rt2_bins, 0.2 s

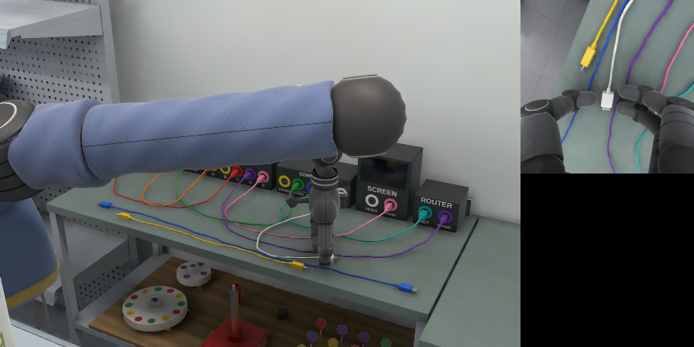R 663 -444 16, 0 0 -100, 78 63 0, 31, tips 0 -27 158, 15 26 160, -15 26 160. Base. Camera -395 -1182 824, 68 60 -42, 65 -76 -2

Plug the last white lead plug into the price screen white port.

0 128 128 121 128 128 127 203 128 128 128 128 128 128 128 128 128 128 128 128
